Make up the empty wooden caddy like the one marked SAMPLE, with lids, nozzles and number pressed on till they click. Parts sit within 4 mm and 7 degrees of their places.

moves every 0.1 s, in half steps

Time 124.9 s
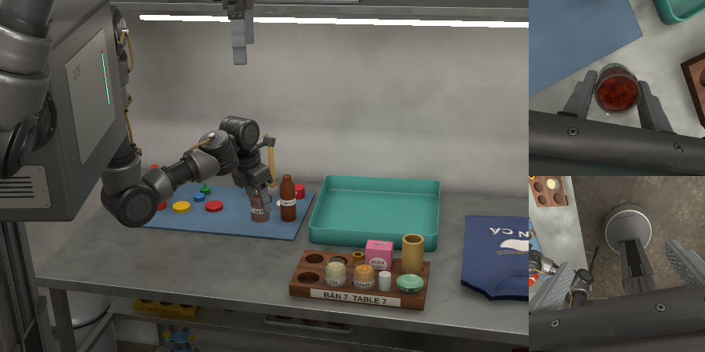C525 R487593560500600500493500400110e444512504 L487728681519597513557500418047e416692629

L568506406501518496500
L565506402500516498500
L561508399500516498500
L557508399500514498500
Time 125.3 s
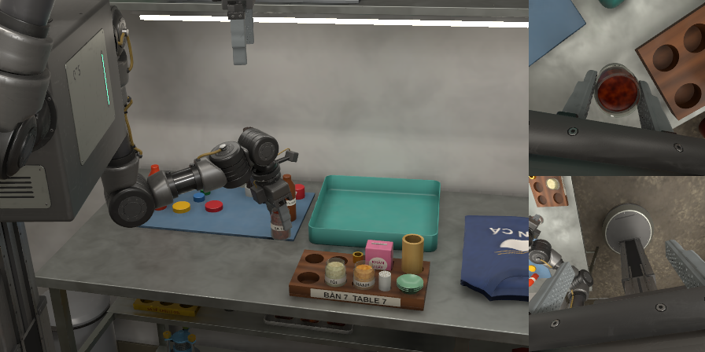C525 R487593560500600500493500400110e444512505 L500730661521597512548500412047e416692630

L553510398502514498500
L551510398500514498500
L545510403500512498500
L541508414500510498500
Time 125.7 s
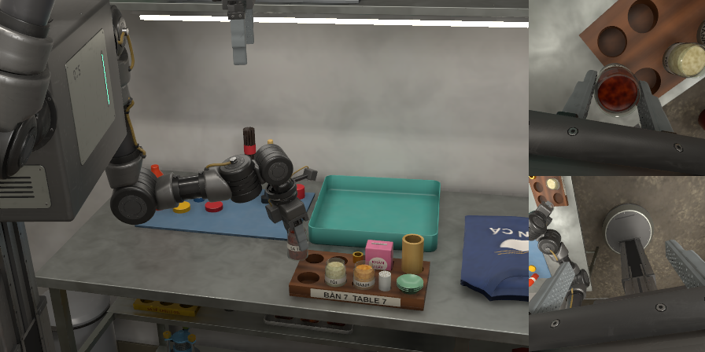C525 R487593560500600500493500400110e444512505 L509732641523597510540500408047e419691633

L532508427500510498500
L523510448
L513514466500504498500
L508508483
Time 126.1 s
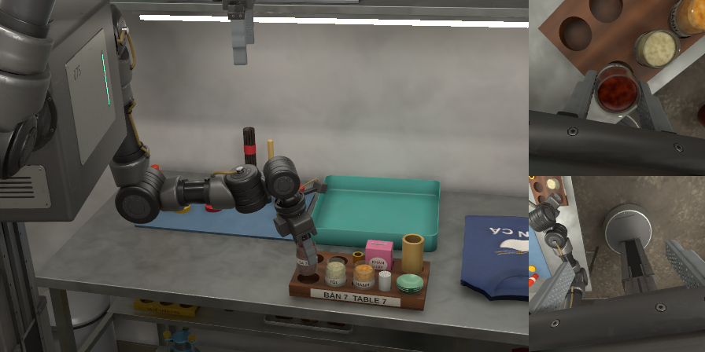C525 R487593560500600500493500400110e444512505 L513735632524597510536500407047e423691633

L503502494
hold
hold
L500504500
L502510500498500500500
